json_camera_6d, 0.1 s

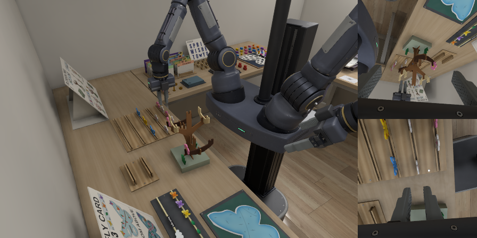R -72 -82 1060, 4 82 58, 91 -28 32, 19. L 326 47 631, -49 36 79, -64 47 -61, 110. Base. Camera 731, -4 -81 -58
{"right": {"position": [-0.072, -0.082, 1.060], "rotation": [-0.421, -0.509, 0.751, 0.906, -0.276, 0.321], "gripper": 0.019}, "left": {"position": [0.326, 0.047, 0.631], "rotation": [0.589, 0.808, 0.005, -0.639, 0.469, -0.610], "gripper": 0.110}, "base": [0.000, 0.000, 0.000]}

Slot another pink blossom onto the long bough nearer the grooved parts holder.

{"right": {"position": [-0.083, -0.098, 1.111], "rotation": [-0.437, -0.504, 0.745, 0.898, -0.285, 0.334], "gripper": 0.019}, "left": {"position": [0.326, 0.047, 0.631], "rotation": [0.589, 0.808, 0.004, -0.639, 0.469, -0.610], "gripper": 0.110}, "base": [0.000, 0.000, 0.000]}
